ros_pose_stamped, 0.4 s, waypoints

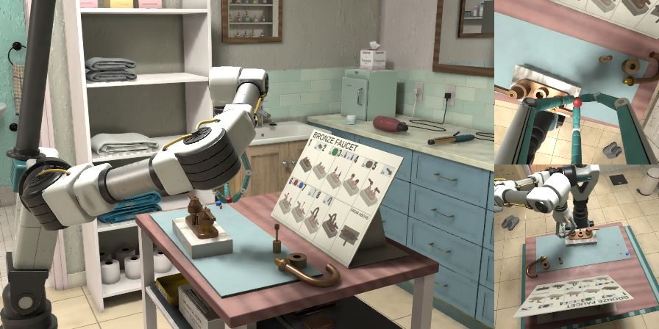R 487 -171 155, 1 0 -100, -23 -97 0, 12, tips 0 -10 198, 12 7 199, -12 7 199. Base. Camera -34 -1403 581, 41 88 -25, 91 -42 -1
pose: {position: {x: 0.4875, y: -0.1714, z: 0.1550}, orientation: {x: 0.993, y: -0.117, z: 0.005, w: 0.000}}
gripper: {position: 0.0124}
thumb: {thumb_x: 0.0000, thumb_y: -0.0105, thumb_z: 0.1984}
index: {index_x: 0.0117, index_y: 0.0069, index_z: 0.1987}
middle: {middle_x: -0.0120, middle_y: 0.0067, middle_z: 0.1989}
base: {forward: 0.0000, left: 0.0000, turn_left: 0.000}

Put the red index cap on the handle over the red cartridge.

pose: {position: {x: 0.4404, y: -0.1295, z: 0.1497}, orientation: {x: 0.993, y: -0.117, z: 0.000, w: -0.001}}
gripper: {position: 0.0000}
thumb: {thumb_x: 0.0000, thumb_y: -0.0020, thumb_z: 0.1955}
index: {index_x: -0.0013, index_y: 0.0009, index_z: 0.1937}
middle: {middle_x: 0.0020, middle_y: -0.0003, middle_z: 0.1929}
